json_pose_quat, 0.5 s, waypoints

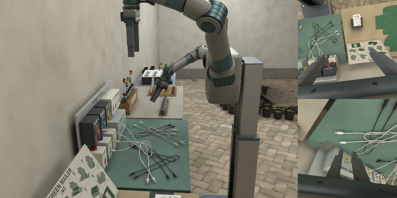R 498 -398 195, 47 34 -81, -58 81 0, 25. L 479 509 713, 0 0 -100, 0 100 0, 128. Base. Camera 288 1671 887, 11 -94 -31, -99 -11 -3
{"right": {"position": [0.498, -0.398, 0.195], "rotation": [0.290, -0.292, 0.907, 0.093], "gripper": 0.025}, "left": {"position": [0.479, 0.509, 0.713], "rotation": [0.001, 0.000, -1.000, 0.000], "gripper": 0.128}, "base": [0.000, 0.000, 0.000]}

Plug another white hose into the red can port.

{"left": {"position": [0.488, 0.564, 0.539], "rotation": [0.035, -0.255, -0.964, -0.065]}}
